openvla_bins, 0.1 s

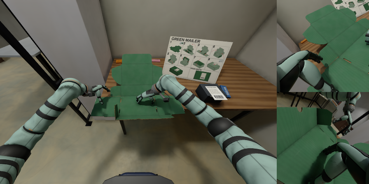R 46 69 596, -2 67 74, -100 -8 5, 81, tips 13 -6 103, 18 88 105, 4 90 105. L -205 28 577, 34 66 67, -18 74 -64, 81, tips 13 11 103, 18 -89 104, 4 -89 105. Base. Head 0 34. Camera 1278, 0 -68 -73

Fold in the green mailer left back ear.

128 128 128 128 128 128 247 128 128 128 128 128 128 128 128 128 124 120 139 127 130 128 255 128 128 128 128 128 128 128 128 128 128 128 128 128 128
